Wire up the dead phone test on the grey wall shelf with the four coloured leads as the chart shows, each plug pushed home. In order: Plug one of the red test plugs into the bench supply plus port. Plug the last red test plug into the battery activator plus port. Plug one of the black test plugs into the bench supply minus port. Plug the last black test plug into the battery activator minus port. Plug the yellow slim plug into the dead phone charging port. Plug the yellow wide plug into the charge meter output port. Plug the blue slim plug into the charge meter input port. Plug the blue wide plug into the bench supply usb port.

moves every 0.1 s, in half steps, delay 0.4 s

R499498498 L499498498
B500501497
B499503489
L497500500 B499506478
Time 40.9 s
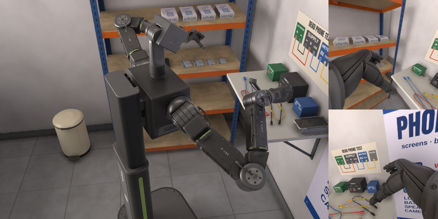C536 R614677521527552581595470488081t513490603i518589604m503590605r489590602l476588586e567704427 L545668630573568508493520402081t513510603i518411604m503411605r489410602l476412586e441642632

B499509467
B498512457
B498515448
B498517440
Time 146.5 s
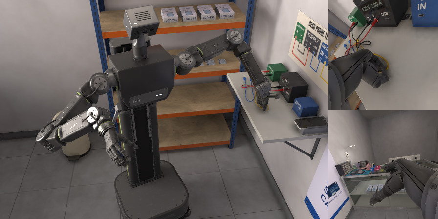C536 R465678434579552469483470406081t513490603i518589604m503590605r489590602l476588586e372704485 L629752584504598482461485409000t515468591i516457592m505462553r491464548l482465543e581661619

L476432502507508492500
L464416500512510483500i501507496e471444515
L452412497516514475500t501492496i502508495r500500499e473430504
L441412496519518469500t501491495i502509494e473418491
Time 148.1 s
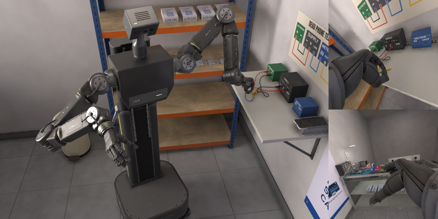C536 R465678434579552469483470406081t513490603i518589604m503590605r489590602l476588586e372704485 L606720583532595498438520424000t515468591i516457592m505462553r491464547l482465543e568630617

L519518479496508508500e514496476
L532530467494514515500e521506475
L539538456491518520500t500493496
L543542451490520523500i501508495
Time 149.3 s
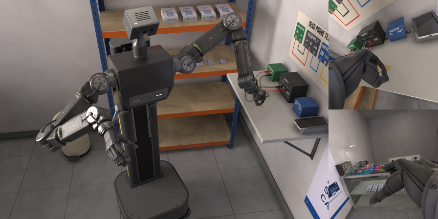C536 R465677434579552469483470406081t513490603i518589604m503590605r489590602l476588586e372704485 L618733568509599487423499437000t515468591i516457592m505462553r491464547l482465543e577638612

L506530434501512502500
L503528433501512502500
L502528435501512502500
L501528438501510502500
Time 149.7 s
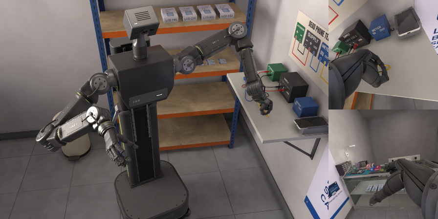C536 R465678434579552469483470406081t513490603i518589604m503590605r489590602l476588586e372704485 L622740557500599484417491445000t515468591i517457592m505462553r491464547l482465543e583649608

L501530443502508499500
L500528459
L499524473500502500500
L499516486t501490494i502510493
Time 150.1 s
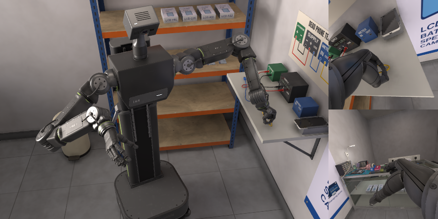C536 R465678434579552469483470406081t513490603i518589604m503590605r489590602l476588586e372704485 L623745545497599486413490451000t515468591i516457592m505462553r491464547l482465543e588664605

Lt501493496i502507495
Lt500494497i501506496
hold
hold
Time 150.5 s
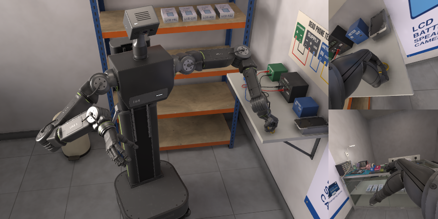C536 R465678434579552469483470406081t513490603i518589604m503590605r489590602l476588586e372704485 L623750537496599487412490454000t515468591i516457592m505462553r491464547l482465543e589677601

Lt500495497i501504497m500500501r500500501l500501501
Lt500501498i500497498m500499503r500501503l500500502
Lt500508499i499489499m500501507r501503504l501503504
Lt499511501i498487500m500501508r500501504l500501503
Li498489501
Lt499505500m500501503r500500502l500500501
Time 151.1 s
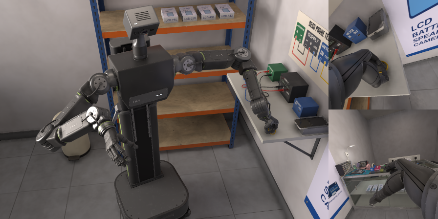C536 R465678434579552469483470406081t513490603i518589604m503590605r489590602l476588586e372704485 L623751536496599487412490454000t515468591i516457592m505462553r491464547l482465543e589678600

Li500498500m500500501r500500502l501500502
Lt500500499m500500501
Lr500500502
Lr500500502l500500501
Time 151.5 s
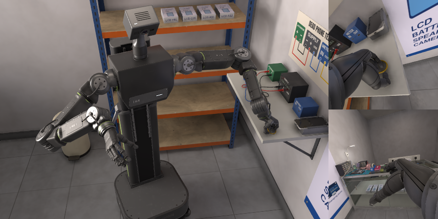C536 R465678434579552469483470406081t513490603i518589604m503590605r489590602l476588586e372704485 L623751536496599487412490454010t514477591i514445592m505463561r492466552l481466547e589678600

Ll500500501
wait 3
L498490504l500501501
L501474507
L502460512
L503448513
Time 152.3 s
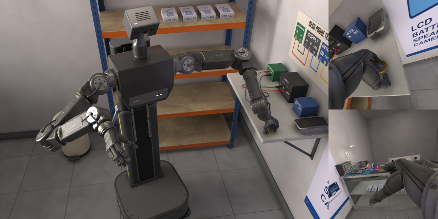C536 R465678434579552469483470406081t513490603i518589604m503590605r489590602l476588586e372704485 L623751536496599487412490454013t514478590i514443592m505464562r492466555l482467549e589678600

L502450512
L502458509
L502470509
hold
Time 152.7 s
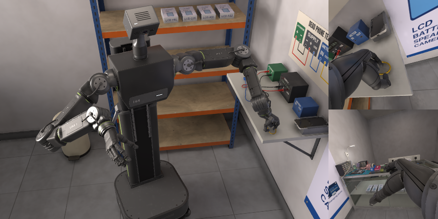C536 R465678434579552469483470406081t513490603i518589604m503590605r489590602l476588586e372704485 L624747537496599487412490454013t514478590i514443592m505464562r492466555l482468550e589675601

hold
hold
hold
Lt504499501i500497501m500500501
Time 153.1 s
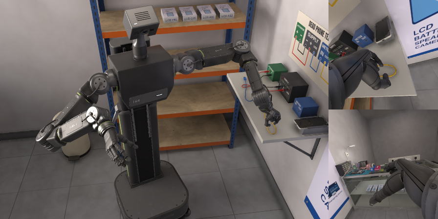C536 R465678434579552469483470406081t513490603i518589604m503590605r489590602l476588586e372704485 L624741538496599487412490454013t514478590i514443592m505464562r492466555l482468550e589669603

Lt521488502i499485507m499501512r500501504l501500501
Lt537472496i501463506m498476538r499493529l500500512
Lt538457484i504447493m498432537r495457545l494480534
Lt521450473i508453484m499413514r494421529l484447532
Lt498456472i508472484m500431491r495418499l483432510
Lt491474482i505490491m501468484l486447490
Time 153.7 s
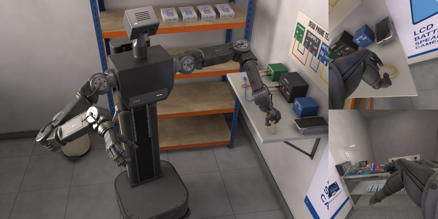C536 R465678434579552469483470406081t513490603i518589604m503590605r489590602l476588586e372704485 L624740539496599487412490454012t519476592i514439594m505464565r492466556l482468550e589668603

Lt492490493i501501500m500493494
Lt497505505i495518515m500518510r500502502l499495496
Lt495518511i492544523m499560511r502541518l502514508
Lt486530511i493566517m501579487r505577502l510550510
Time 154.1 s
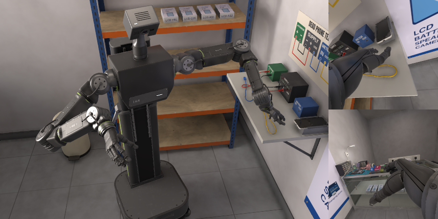C536 R465678434579552469483470406081t513490603i518589604m503590605r489590602l476588586e372704485 L624740539496599487412490454029t558425570i520383585m503384597r486398597l469423588e589668603

Lt475538502i498559506m502565464r506578470l516565485
Lt476532495i500537498m503532463r504548458l513552469
Ll509522469
Lt491509497l504503486
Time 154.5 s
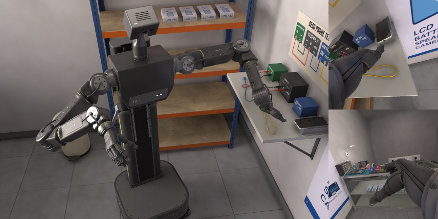C536 R465678434579552469483470406081t513490603i518589604m503590605r489590602l476588586e372704485 L624740539496599487412490454009t548420569i517399599m503397602r486389591l465402577e589668603

Lt494503497i500499501m500501496r500500495l501500495
L500496510500502497500t496501498r500500496l500500496
L501494527501502494500
L503490552501502492500t499501499m500500499
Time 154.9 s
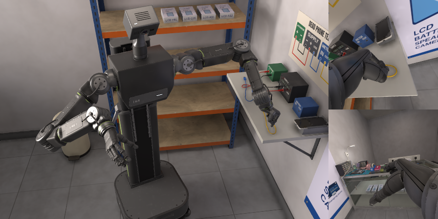C536 R465678434579552469483470406081t513490603i518589604m503590605r489590602l476588586e372704485 L624740539496599487412490454000t525458571i515461604m505462567r492466561l480468557e589668603

L505490573501502489500
L506496587502502483500
L504502594502504480500
L502508598503504478500
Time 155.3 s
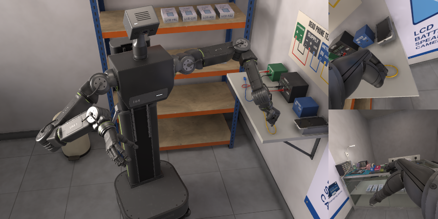C536 R465678434579552469483470406081t513490603i518589604m503590605r489590602l476588586e372704485 L625740540497599487411491455000t518462569i515460605m505463563r492466556l481468551e588666604

L501512601503504475500
L501514597503504475500
L500514590503504478500
L499512575502504483500
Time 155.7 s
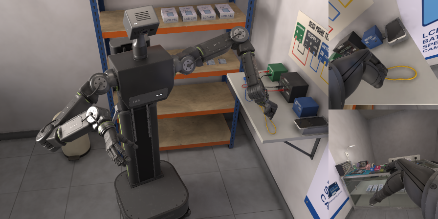C536 R465678434579552469483470406081t513490603i518589604m503590605r489590602l476588586e372704485 L626739554506599488410500456000t518463568i515460605m505463563r492467556l481468550e585652608

L498510555502504486500
L499506534
L499502518
hold
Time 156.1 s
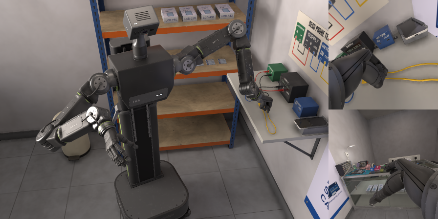C536 R465678434579552469484470406081t513490603i518589604m503590605r489590602l476588586e372704485 L627742570520597489410514459000t518463568i515460605m505463563r492467556l481468550e581644610

hold
hold
L501510504502498499500
L502522509
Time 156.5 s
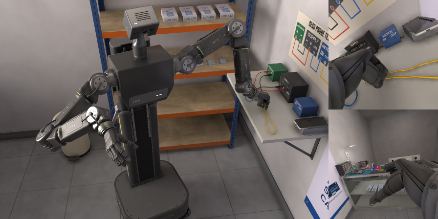C536 R465678434579552469483470406081t513490603i518589604m503590605r489590602l476588586e372704485 L628743578526596489410519461000t518463568i515460605m505463563r492467556l481468550e580643611

L505528509
L506526508500498500500
L516516508
L527506509
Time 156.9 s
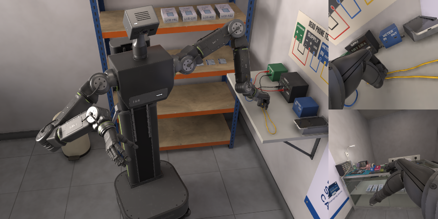C536 R465678434579552469483470406081t513490603i518589604m503590605r489590602l476588586e372704485 L628744578526596489410520460000t518463568i515460605m505463563r492467556l481468550e580644611

L536500513
L540500512i500499501
L541500513
L540498512i499497501
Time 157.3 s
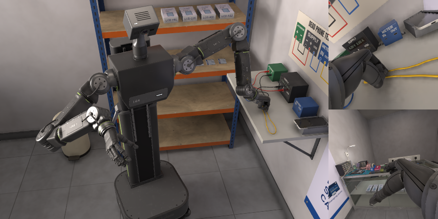C536 R465678434579552469483470406081t513490603i518589604m503590605r489590602l476588586e372704485 L630748580526596490411520459000t518463568i515461604m505463563r492467556l481468550e582648611

L536496513
L530488512
L512472508
L492452503i500499500
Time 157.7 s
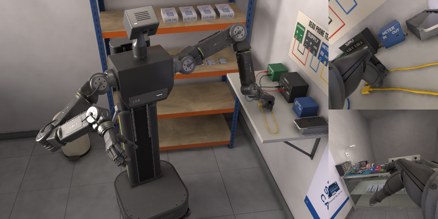C536 R465678434579552469483470406081t513490603i518589604m503590605r489590602l476588586e372704485 L637748581526596490411520460000t518463568i515462604m505463563r492467556l481468550e582649611

L470434498
L457422494
L444414494
L435410493i500499500
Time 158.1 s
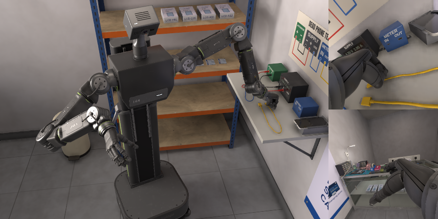C536 R465678434579552469483470406081t513490603i518589604m503590605r489590602l476588586e372704485 L642746583526596490411520459000t518463568i514460604m505463563r492467556l481468550e582648611

L428408493
L427408492i500499500e427436533
L431414491i500499500e425458550
L439426495e429478559
